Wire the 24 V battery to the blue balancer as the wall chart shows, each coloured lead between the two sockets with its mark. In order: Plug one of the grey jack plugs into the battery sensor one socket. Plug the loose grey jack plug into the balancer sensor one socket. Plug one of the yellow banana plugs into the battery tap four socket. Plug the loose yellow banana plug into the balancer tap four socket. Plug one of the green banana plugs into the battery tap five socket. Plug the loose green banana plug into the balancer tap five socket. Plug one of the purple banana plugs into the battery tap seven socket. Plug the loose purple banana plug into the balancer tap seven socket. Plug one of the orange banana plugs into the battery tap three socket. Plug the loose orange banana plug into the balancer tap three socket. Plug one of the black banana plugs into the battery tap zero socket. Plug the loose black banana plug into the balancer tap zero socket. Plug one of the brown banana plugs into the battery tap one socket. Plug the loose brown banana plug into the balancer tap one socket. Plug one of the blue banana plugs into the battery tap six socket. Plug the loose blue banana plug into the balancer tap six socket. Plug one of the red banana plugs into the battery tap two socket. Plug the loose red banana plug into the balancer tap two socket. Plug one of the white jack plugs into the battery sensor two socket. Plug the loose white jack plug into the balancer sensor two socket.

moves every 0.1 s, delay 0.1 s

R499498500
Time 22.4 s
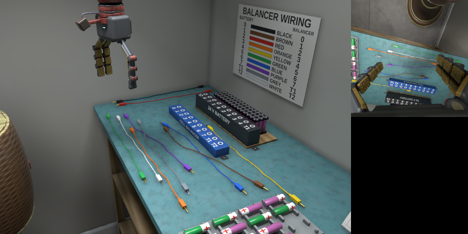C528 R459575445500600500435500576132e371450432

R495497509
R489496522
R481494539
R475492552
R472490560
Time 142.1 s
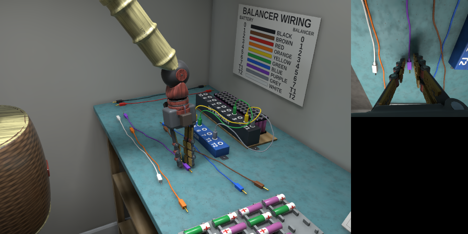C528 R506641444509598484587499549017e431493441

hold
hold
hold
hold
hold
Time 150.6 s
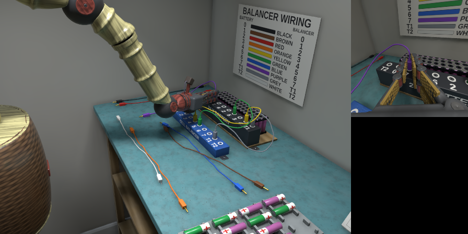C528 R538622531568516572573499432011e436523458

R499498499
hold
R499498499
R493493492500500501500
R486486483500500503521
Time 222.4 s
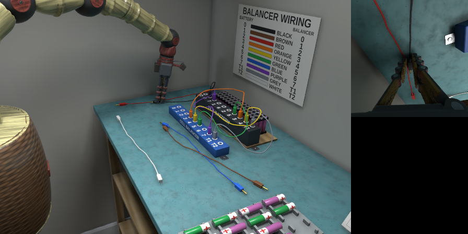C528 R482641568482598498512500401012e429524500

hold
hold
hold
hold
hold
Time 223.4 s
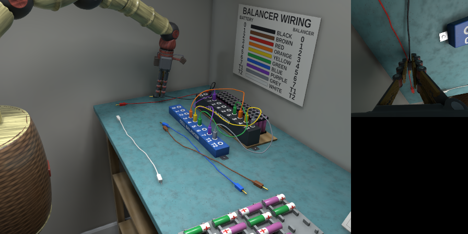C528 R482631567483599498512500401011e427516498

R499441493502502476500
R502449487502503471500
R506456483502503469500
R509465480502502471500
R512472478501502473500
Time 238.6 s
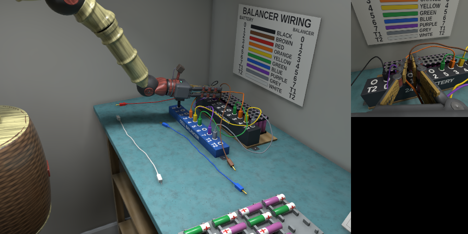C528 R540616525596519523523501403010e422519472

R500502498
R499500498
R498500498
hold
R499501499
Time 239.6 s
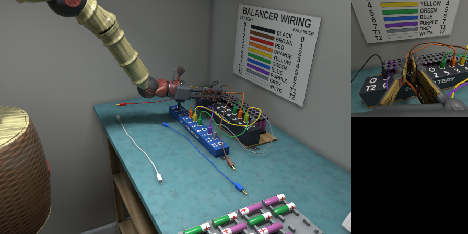C528 R540617525596518523523501403010e422520472

hold
R499497498
R500495498
R501495498500500502500
R501497499499500503500
R501500499
R500502499500500501500
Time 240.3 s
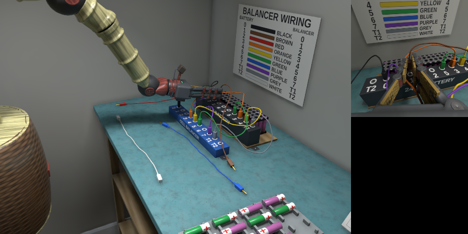C528 R540617525595521523523501403010e422519471

R498501498
R496500498
R495501498
R495501498
R498499498
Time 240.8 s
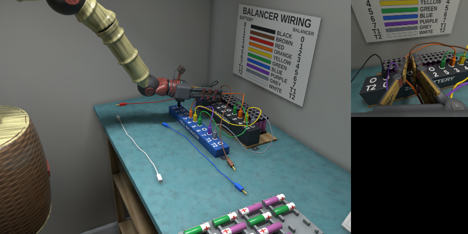C528 R540618525595522522523501403010e422519472

hold
R500498499
R501498499
R501499499
R500500499
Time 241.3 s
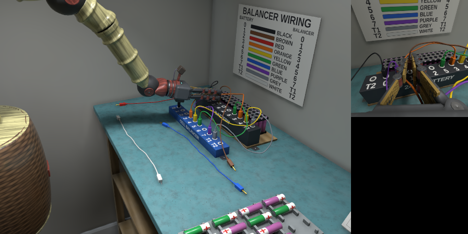C528 R540618525595522522523500403010e422519472

hold
hold
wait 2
R500501499
R500503499
R500505499
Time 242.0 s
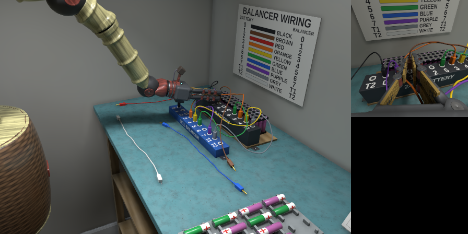C528 R540619525595522522523500403010e422520472

R500506499
R500506499
R500507499
R499508499
R499510498
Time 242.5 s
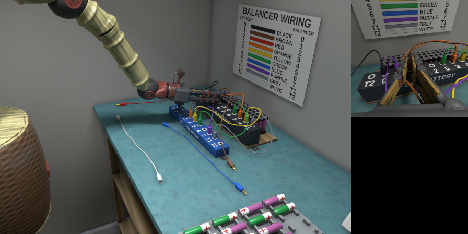C528 R540621525595521522523500403010e423522472

R499511498
R499511498
R498513498
R498515498
R498518498
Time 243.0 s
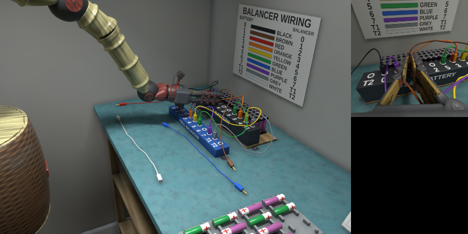C528 R540622525596519522523500403010e424524473

R500499499500500501500
R500499499500500503500
hold
hold
hold
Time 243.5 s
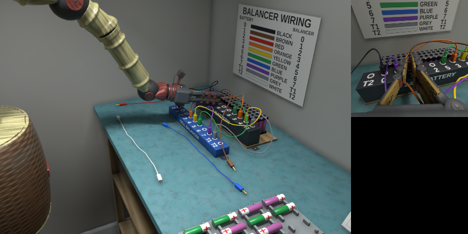C528 R540622525595520522522500402010e423523473

hold
R499499498500499502500
R499498498
hold
hold
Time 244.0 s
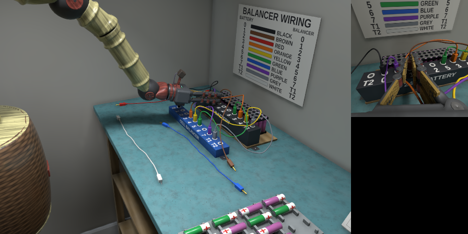C528 R540622525595522523523500403010e423522472

hold
hold
hold
R498498498501500500510
R498498498501500500508
R499498498500500501500
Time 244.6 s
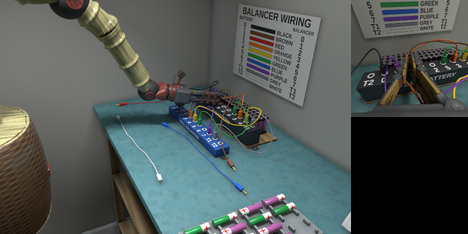C528 R540622525595521523523501403010e423522472

hold
hold
R499498499
R498498499501500499500
R488493496502500494500
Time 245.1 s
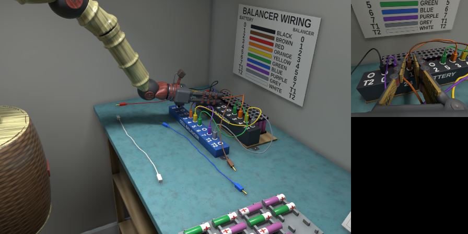C528 R540622525595522523523501403020e423522472

R476485493504500490522
R469469491503503493500
R472454491501507499500
R482454489500513505500
R491467485499519510500
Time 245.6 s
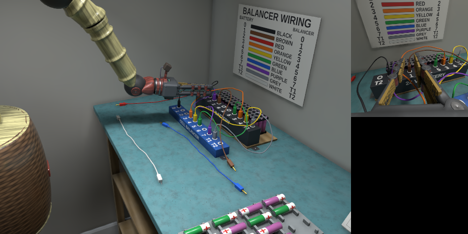C528 R528609522597514518517502402029e415515471

R498480485499522513500
R502486486500523514500
R503491485502524514500
R503491485503525514500
R503493485504526514500
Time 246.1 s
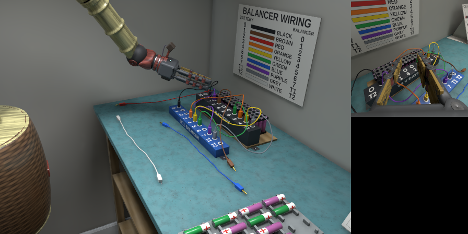C528 R528601514590538477474502403040e412499478

R504494485506527514500
R505495485507529513500
R506495485508530512500
R506497484509531511500
R506497484510531510500
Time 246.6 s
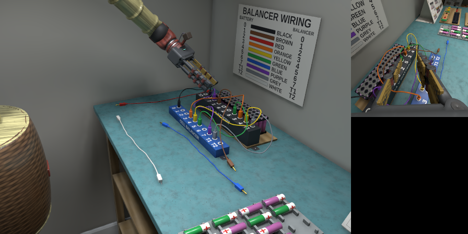C528 R531599508563557447435502424040e420500483

R505497483511531509500
R505497483512530508500
R504497482513530506500
R504497481513530505500
R504497481513530503500
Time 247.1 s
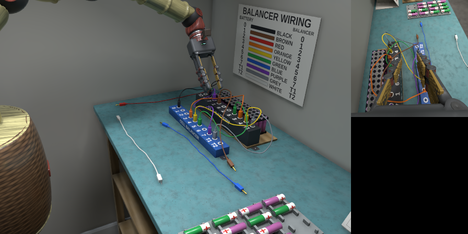C528 R534599500521576438405502469040e436511484

R504498481513530502500
R503498481514531500500
R502498480514531499500
R501498480513530498500
R501498480513530496500
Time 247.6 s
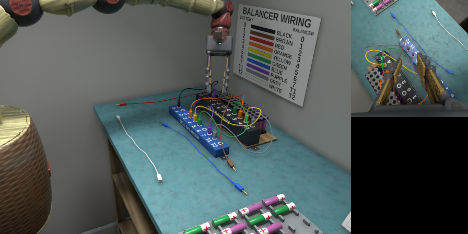C528 R536598491490589455403501523040e449518475

R500499481513530495500
R500498481512530493500
R500498482511530492500
R500498483511530491500
R500499484510530490500
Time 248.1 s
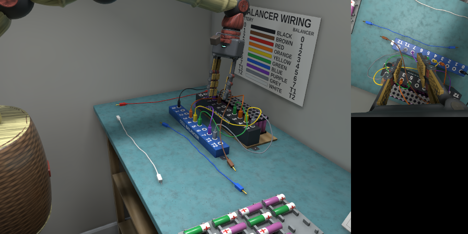C528 R537599482485598485432501574040e449507458

R499499485508530489500
R499499486506530488500
R499498487505530488500
R499499486504530489500
R500499487503531490500
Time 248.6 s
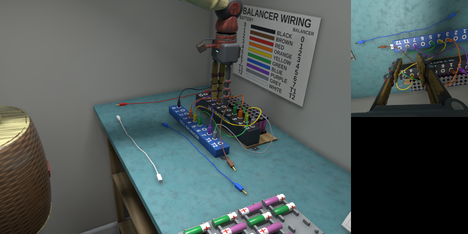C528 R537599475500600500475500597040e442496449

R501499488501532491500
R502499488499532492500
R502499487498532493500
R502499487498532494500
R503499487498533495500
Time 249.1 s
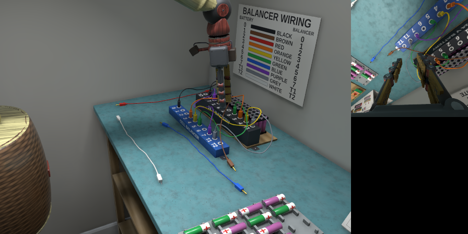C528 R538600469514599495531500595040e435490446

R504498488499533497500
R505499487499533498500
R505500486499533499500
R505501484500533500500
R506501482500533500500
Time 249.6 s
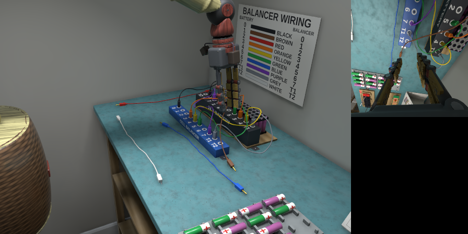C528 R541600462512598485579500562040e437492447

R507502479500533500500
R508504477500533500500
R508508473500530500500
R508512470500526500500
R506514472500517499500
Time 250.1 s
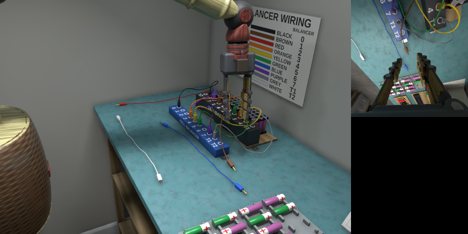C528 R546604451501598482599501510040e445500444

R504513478500508499500
R501508488
Re505520499
Re503518502
hold
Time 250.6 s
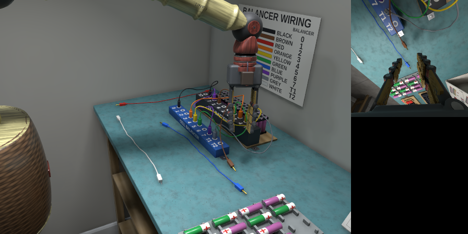C528 R548609443500598482600500499040e449506440

R498500500
R495511502501497500500
R491524504502493500500
R486537507505484501500
R485544508507477501500
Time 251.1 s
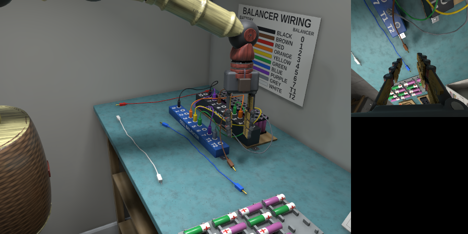C528 R546615444501599484600500506040e448506440

R486549506508476501500
R490549504507479501500
R495540502504487501500
R498526501
R499512500
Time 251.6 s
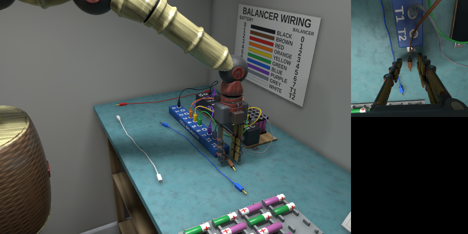C528 R541639446502600494593501538040e450514438

R498505500500500499460
hold
hold
hold
hold
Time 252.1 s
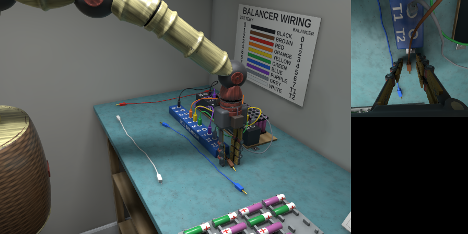C528 R542641447503600495592499538028e451516438

hold
hold
hold
hold
hold
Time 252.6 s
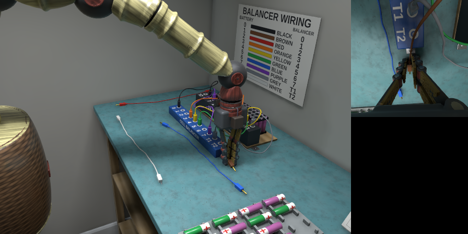C528 R541641446503600495593500538011e451516438

hold
hold
R498484500
R498467500501500500500
R499446500503501501500
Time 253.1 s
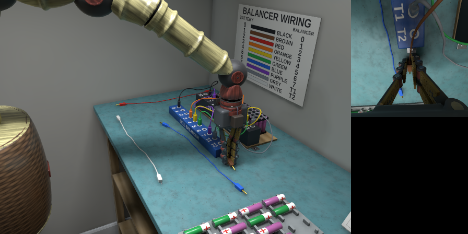C528 R541639446502600495593500538010e450515438

R497437500505503503500
R498432505511507504500
R495434512518510506500
R491443523524513507500
R486454534527516507500
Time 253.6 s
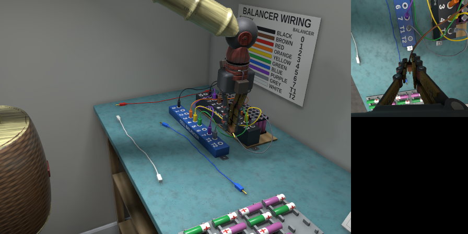C528 R539605451497598518597499525010e444497431

R481469544528518506500
R478480550529518504500
R476487553529518501500
R476489552529519499500
R476490549528518498500
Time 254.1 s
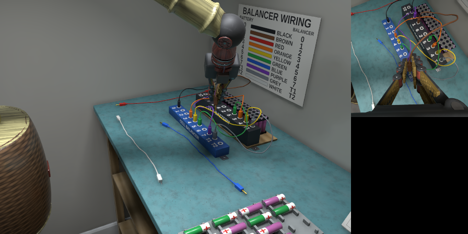C528 R529596475505578562600499493010e434489428

R477492546526517497500
R478493544524516495500
R479493544522516494500
R478493544518516494500
R478493546515516495500
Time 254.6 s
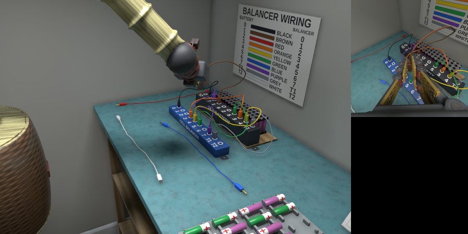C528 R520593495529550581594499467010e423488431

R477493549510517496500
R477496550506517497500
R478505549503516498500
R480518545502515499500
R486538534501513500500
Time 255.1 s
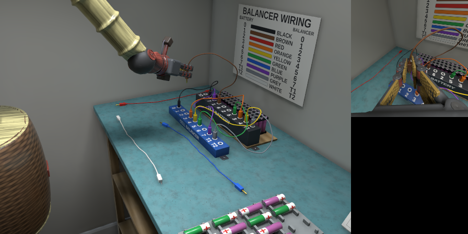C528 R509593520554538575581499442010e406488442

R492553522500510500500
R498558511500507500500e520538523
R500552504500504500500
R500536500
R499520499
